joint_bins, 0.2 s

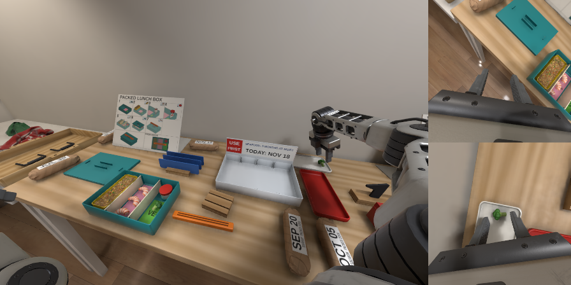R joints 95 85 -104 54 -107 81 88, 295 -757 918, -16 -35 -92, -90 43 0, 45. L joints 59 -18 35 92 -23 -109 134, 587 266 1010, 52 -15 -84, -27 -96 0, 49. Torso joints 391. Base. Camera 116 -49 1290, 73 -47 -49, -54 -84 0

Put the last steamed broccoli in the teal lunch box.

120 115 126 106 137 129 143 105 128 128 128 128 128 128 128 113 128 128 128 128
